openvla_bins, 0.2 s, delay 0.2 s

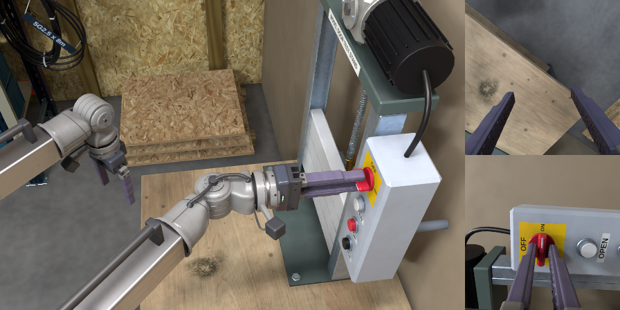R 206 44 787, 99 -10 8, 1 66 76, 17. L -268 80 1086, 1 68 73, -77 -46 44, 80. Camera 1078, -1 -68 -73

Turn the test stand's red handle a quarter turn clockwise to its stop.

103 131 126 128 128 128 175 128 128 128 128 128 128 255
